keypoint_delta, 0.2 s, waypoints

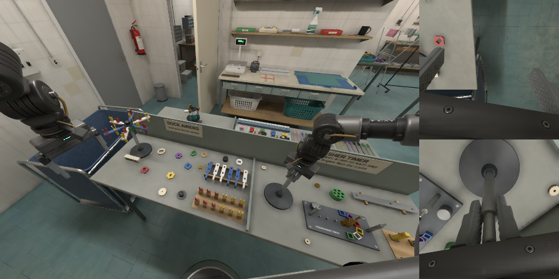R 378 568 349, 0 100 0, -62 0 78, 19. L -391 353 279, 0 100 0, -51 0 -86, 110. Base. Camera 1622, 0 69 73, 100 0 0

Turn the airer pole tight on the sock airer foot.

R500500500480500512520500489 L500500500 B500500500
